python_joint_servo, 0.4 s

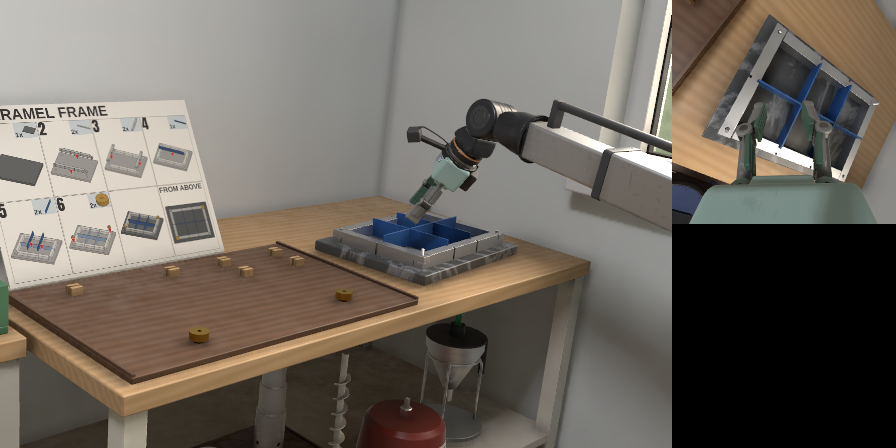R joints 7 97 134 140 10 -63 131, 902 -77 116, 57 7 -82, 55 -77 32, 46. Torso joints 578. Base. Camera -150 1242 521, 67 -70 -26, -70 -70 9
arm.servo_j([0.130, 1.699, 0.134, 0.140, 0.166, -1.103, 2.278])
arm.gripper.move(0.046)
torso.move(0.578)
base.move(0.000, 0.000, 0.000)

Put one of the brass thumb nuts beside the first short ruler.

arm.servo_j([-0.054, 1.713, 0.120, 0.125, 0.062, -1.083, 1.817])
